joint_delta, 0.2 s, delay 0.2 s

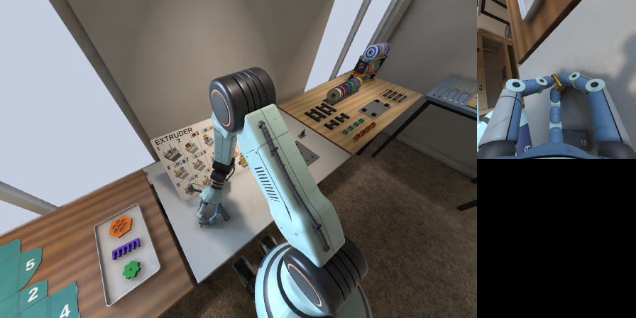R joints 2 37 120 53 57 13, 292 158 802, -35 68 -64, 30 -57 -77, 13, tips 0 -14 143, 14 6 144, -14 5 145. Torso joints 221. Base. Head -36 51. Camera 37 165 1463, 51 -37 -78, -59 -81 0

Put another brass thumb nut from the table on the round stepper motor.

R494466510482498392487t500500500i494499498m505499498 E501500
